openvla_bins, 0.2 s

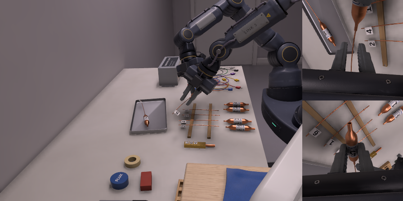R 177 -38 1079, 20 97 -14, 67 -24 -71, 18. L 131 -2 1014, -46 75 47, 75 61 -26, 18. Camera 517, -9 -91 -40

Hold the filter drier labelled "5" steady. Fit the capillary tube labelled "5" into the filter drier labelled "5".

128 128 128 128 128 128 0 128 128 128 128 128 128 55
